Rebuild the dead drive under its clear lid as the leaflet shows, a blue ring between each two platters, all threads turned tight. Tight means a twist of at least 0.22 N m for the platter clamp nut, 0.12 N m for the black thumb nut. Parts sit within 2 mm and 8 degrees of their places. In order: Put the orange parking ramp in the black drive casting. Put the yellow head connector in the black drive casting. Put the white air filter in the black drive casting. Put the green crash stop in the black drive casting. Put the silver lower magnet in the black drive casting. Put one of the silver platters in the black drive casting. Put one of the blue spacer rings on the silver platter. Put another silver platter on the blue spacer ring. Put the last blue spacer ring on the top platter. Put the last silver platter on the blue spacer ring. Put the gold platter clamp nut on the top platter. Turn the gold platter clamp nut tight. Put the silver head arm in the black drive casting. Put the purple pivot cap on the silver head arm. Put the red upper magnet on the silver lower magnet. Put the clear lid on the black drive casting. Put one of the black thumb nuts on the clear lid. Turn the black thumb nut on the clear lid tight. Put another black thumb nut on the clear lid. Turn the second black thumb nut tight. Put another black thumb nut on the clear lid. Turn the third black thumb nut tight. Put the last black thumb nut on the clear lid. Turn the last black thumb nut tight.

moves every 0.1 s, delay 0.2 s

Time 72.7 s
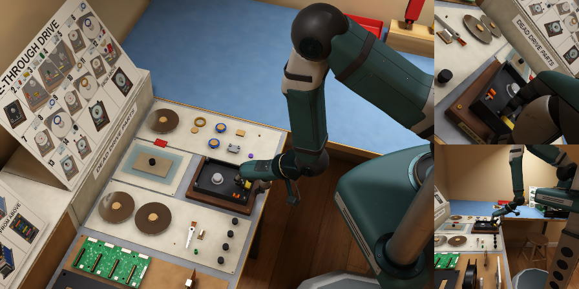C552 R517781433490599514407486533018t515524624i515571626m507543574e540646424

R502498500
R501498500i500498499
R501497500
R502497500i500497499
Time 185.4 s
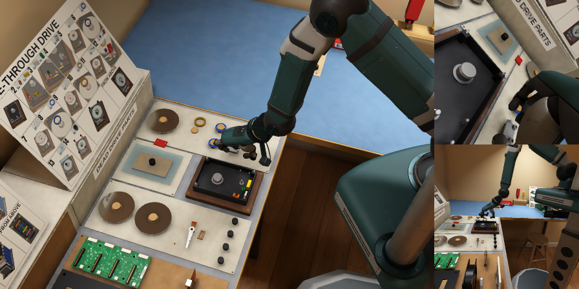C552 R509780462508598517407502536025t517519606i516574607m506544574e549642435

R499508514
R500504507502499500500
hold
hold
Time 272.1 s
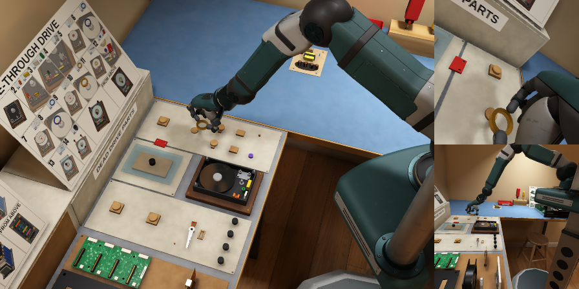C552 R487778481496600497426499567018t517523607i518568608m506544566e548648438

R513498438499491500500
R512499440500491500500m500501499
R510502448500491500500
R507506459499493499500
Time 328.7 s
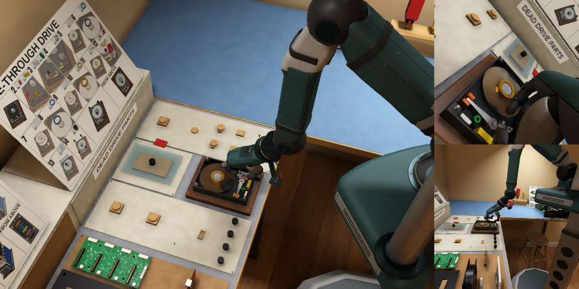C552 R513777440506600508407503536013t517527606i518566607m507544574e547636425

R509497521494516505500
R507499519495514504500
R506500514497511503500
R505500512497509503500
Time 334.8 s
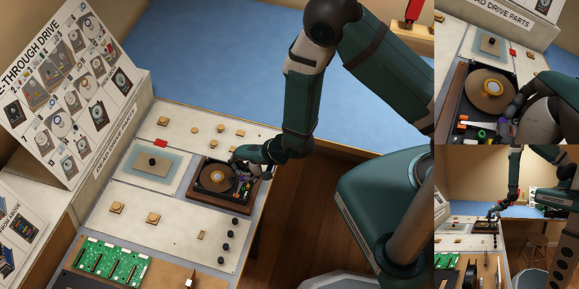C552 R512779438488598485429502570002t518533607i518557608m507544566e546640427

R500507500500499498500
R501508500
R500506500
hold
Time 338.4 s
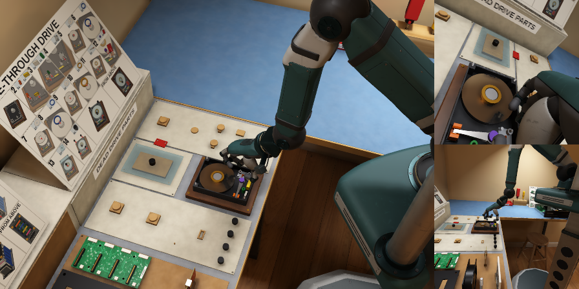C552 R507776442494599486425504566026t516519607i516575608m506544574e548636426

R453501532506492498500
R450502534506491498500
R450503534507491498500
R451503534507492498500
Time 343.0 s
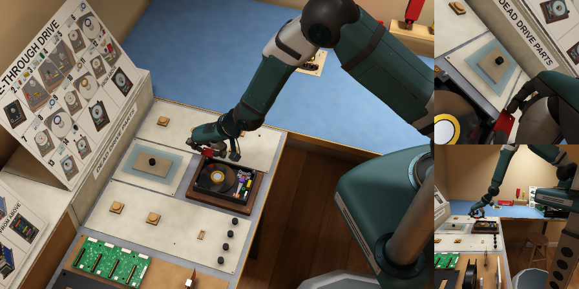C552 R495776454506599511406502535018t517523607i517569608m506545563e547638427

R535505481500499498500
R521508489
R509508495
hold
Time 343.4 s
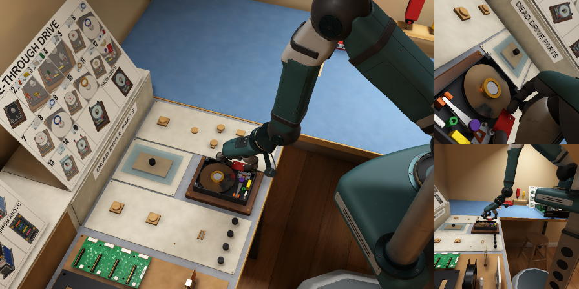C552 R512777445508599512406503533018t517523607i517569608m506545563e548636426

R500502500
hold
hold
R501502500499499498500
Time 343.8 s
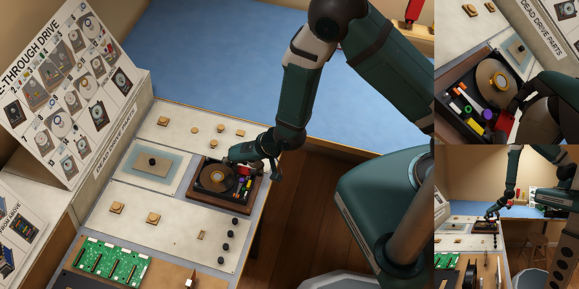C552 R514779444508599511406504533018t517523607i517569608m506545563e547637427

R501504499499499496500
R501506499
R500506500
R500504500500500500500
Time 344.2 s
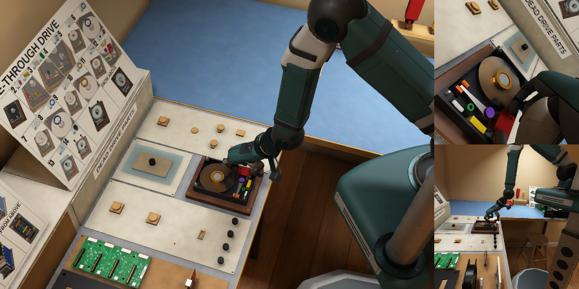C552 R514780444511599510406508532018t517523607i517569608m506545563e547638427

hold
hold
R500500500
R500501500
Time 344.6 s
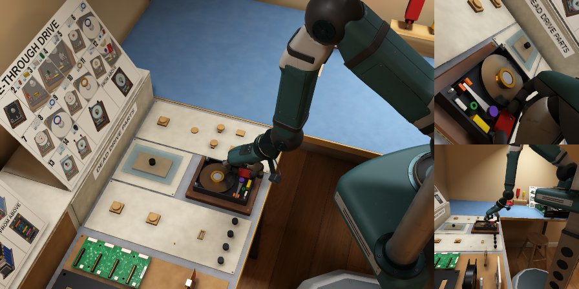C552 R514781444511599510406508532018t517523607i517569608m506545563e546639427

hold
R500502500
hold
hold
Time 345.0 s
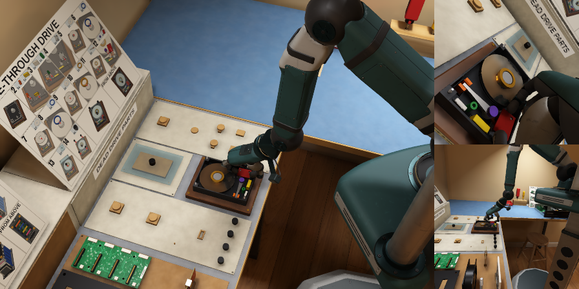C552 R514781444511599510406508532018t517523607i517569608m506545563e546639427

R500501500t499504499i501494498
Rt500501499i501498499
Rt500499500i500501500
Rt500498500i500502500
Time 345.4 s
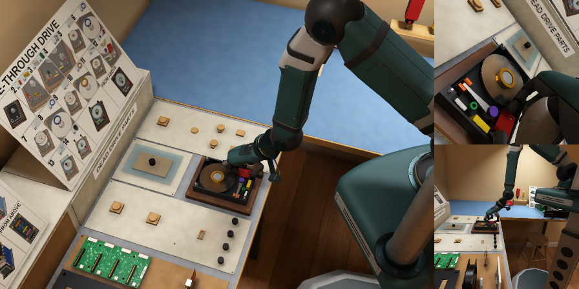C552 R514781444512599510406508532018t517523607i517569608m506545563e546639427

R500500500
hold
hold
R501495500t500498500
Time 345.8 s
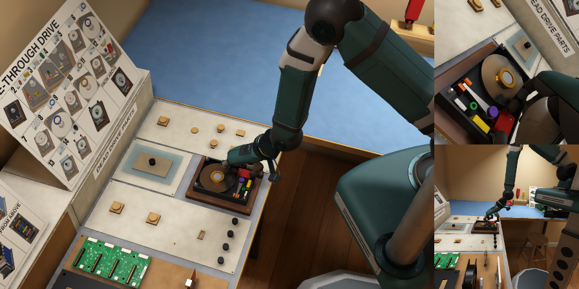C552 R514781444512599510406508532021t517522606i517571608m506545563e546639427

R501490500
R500491500t500501500i500501500m500499503
Rm500499507
Rm500498507
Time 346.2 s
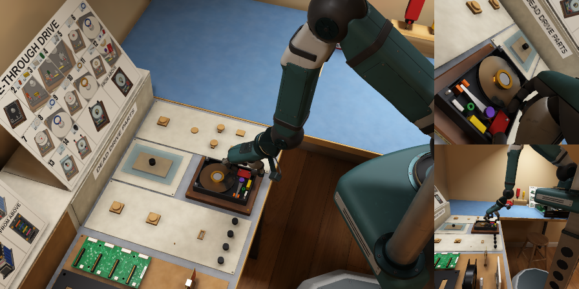C552 R514779444511599510406507532022t517521606i517571608m506545563e547637426

Ri500500499m500499507
R499499500t500502500i500499499m500500506
R494496501i500497499m500501503
R486493503500500501500t500503500i500497500m500501502
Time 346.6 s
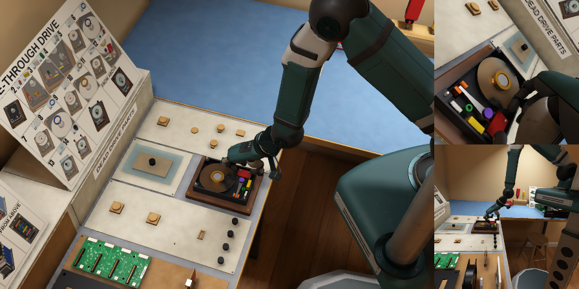C552 R514778444511599510406508532019t517523606i517571608m506543572e548637426

R472492506t500501499
R459494509499499502500t500501500
R448498511499499502500t500501500i500498500
R443502512499500503500i500501500
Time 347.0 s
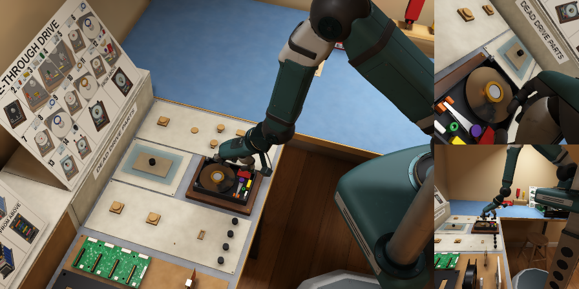C552 R503776446510599510405506532016t517525606i517568608m506544574e547636425

R441503513499500503500i500501500
R441503513499500503500i500501500
R440503513499500503500t500499500
R441504512499500503500
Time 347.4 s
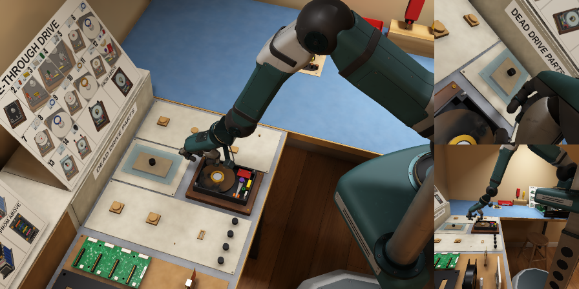C552 R479777452507599508405504531015t517526606i517569608m506544574e541645424

R446506511499500503500
R454507510500501503500
R465508507500501503500
R476508505
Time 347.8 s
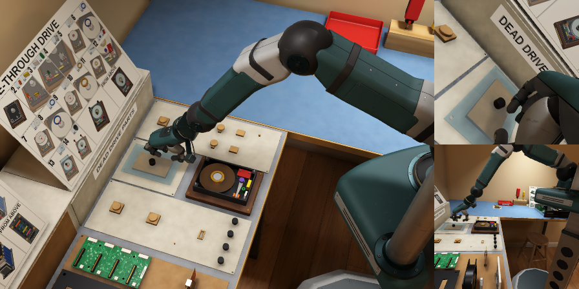C552 R457779456504600506405502532016t517525606i517569608m506544574e535658424

R488506502
R496503500500500501500
hold
hold
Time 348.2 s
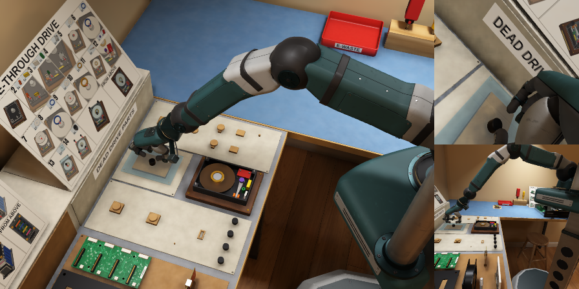C552 R451782458503600506405501532016t517525606i517569608m506544574e533664424

R500503500
R500507500
R500510500
R500509500
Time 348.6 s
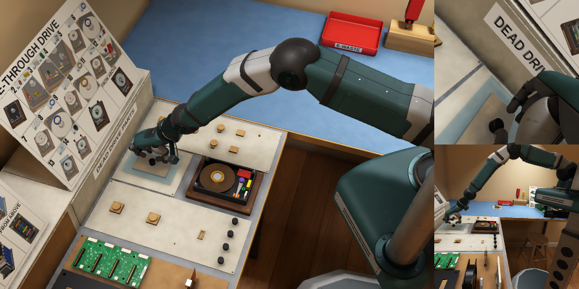C552 R451783457502600506405500532016t517525606i517569608m506544574e533665424

R500506500
hold
hold
hold
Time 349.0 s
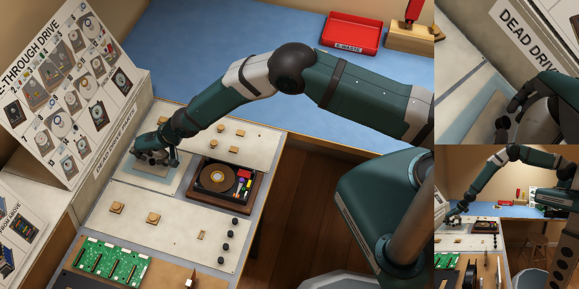C552 R451786457502600506405500532016t517525606i517569608m506544574e532668425

Rt500505500i500495500
hold
Ri501495500
Ri501495500
Ri501495500
Rt500502500i500495500
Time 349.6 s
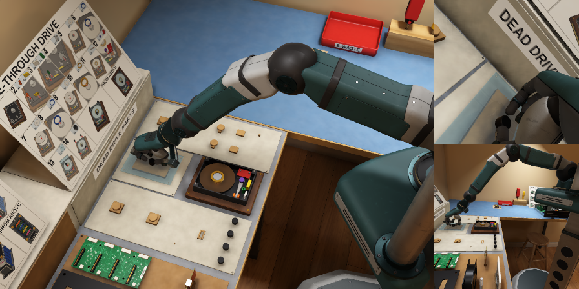C552 R451786457502600506405500532009t517530606i518564608m506544574e532668425

Rt501503500i499500500
Rt500501499i500499499
Rt501502498i501496498m500500497
Rt500503498i501494497
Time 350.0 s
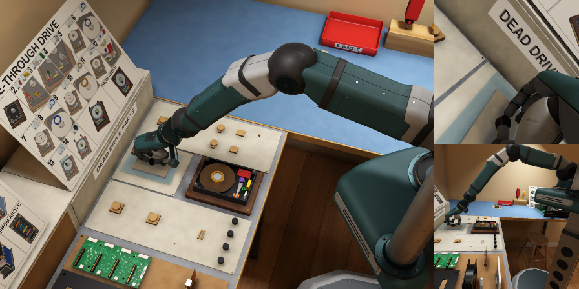C552 R451786457502600506405500532006t517531607i518561608m506544574e532667425

R501497500m500500497
R502491500t500505498i501493497m500500497
R504487499m500500497
R507488498m500500497
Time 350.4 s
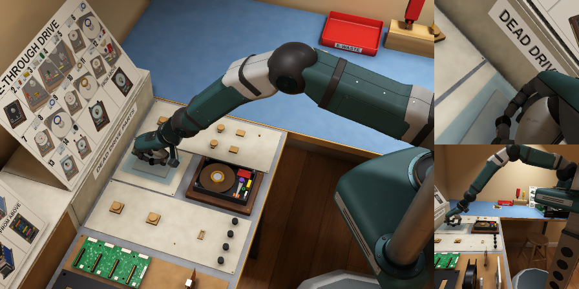C552 R451784457502600506405500532005t518532606i518560608m506544571e532666425

R513486495t500504498i501494497m500500497
R523481492t500502499i501496498m500500497
R535478488t500501499m500500497
R546479484500500499500i501495498
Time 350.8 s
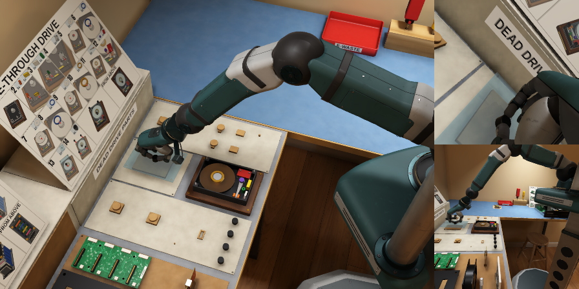C552 R456778455502600506405500532005t518532606i518560608m507544567e535657424

R553484482t500502498
R556490481t500503498i501494497m500501499
R558494480500500498500t500504498i501493497m500501499
R557496480i501493496m500501498
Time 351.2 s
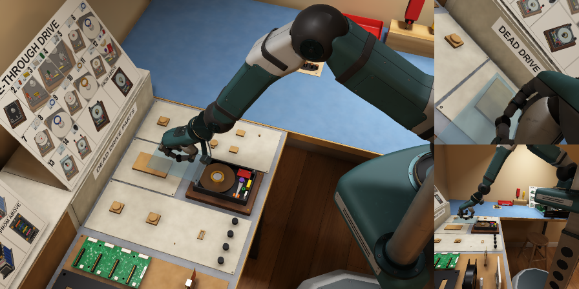C552 R476771448502600507405500532005t518532606i518560608m507544565e542641421

R551499483t500505498i502492496
R541504487500500499500
R528507491
R515508495500500499500t499504497i500493496
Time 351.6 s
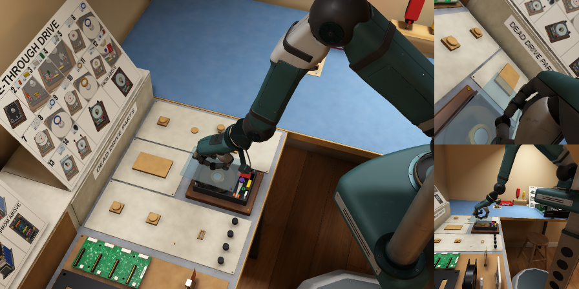C552 R497771441503600508405501533006t518532607i519560608m507545563e547634420

R506506498
hold
Rt500503498i501494497
Rt500501499i501496498m500500501
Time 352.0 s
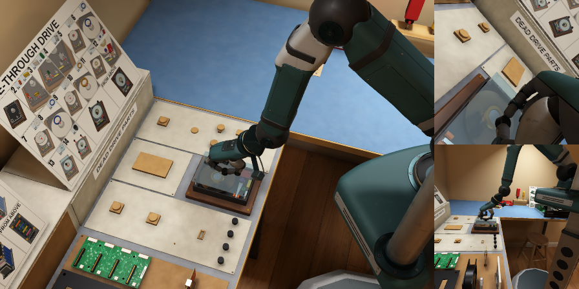C552 R501773440504600508405501533006t517532606i518560608m507545563e546635421

Rm500499502
R500501500
R501504499501499500500m500499502
R501507499
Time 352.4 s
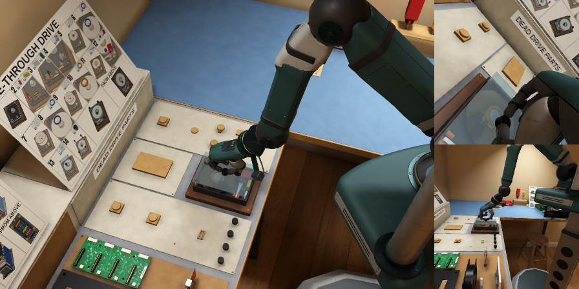C552 R501773440504600508405501533005t517532607i518560608m507544564e546635421

R501508499
R500507500i501495497
R500506500t500502499
R500505500m500500499
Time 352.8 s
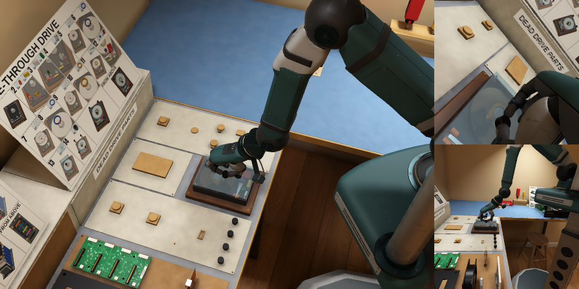C552 R501776440504600508405501532005t517532607i518560608m507544565e545637422

hold
hold
Rm500501499
hold
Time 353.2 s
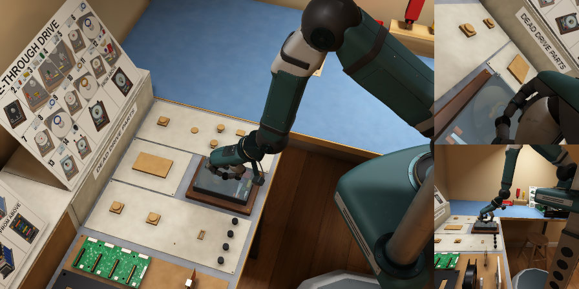C552 R501778440504600508405501532006t517532607i518560609m507545564e544638422

Rt500501499i500497499
Rt499500500i500499500m500499501
Rt500498500i500502500
Rt500495501i500504500
Rt500493501i499508499m500500502
Rt500495500m500500505
Rt500499499i499503499m500500506
Rm500500506
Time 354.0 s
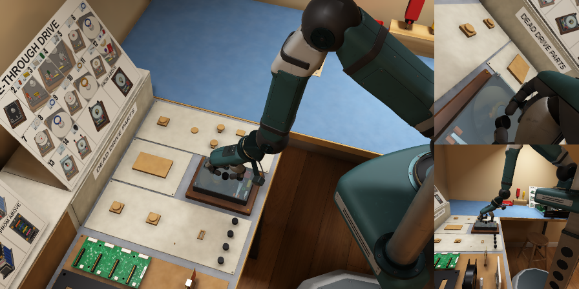C552 R501778440504600508405501532015t517525608i517567608m507544567e544638422

R500496499m500500504
R500489498m500500503
R501486496500500500500
R502489494
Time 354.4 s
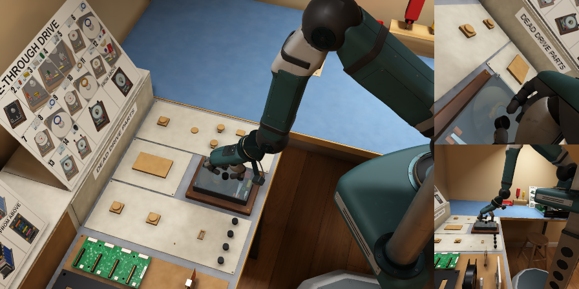C552 R501776439504600508405501531015t517526607i517568607m507544573e545637421

R504496486499499501500
R507503474498498501500
R508508469497498501500
R507509472497498501500
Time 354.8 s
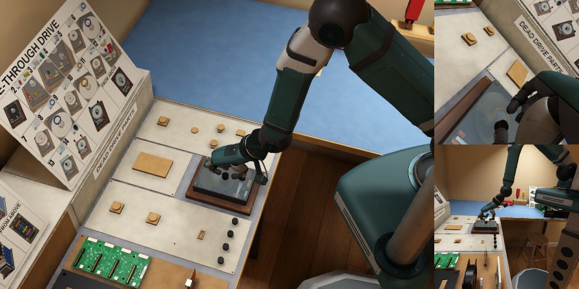C552 R503774433503600507405501530015t517526606i517568607m507544574e545634418

R506509477498498501500
R505507482
R505508479498498501500
R507512472497497501500
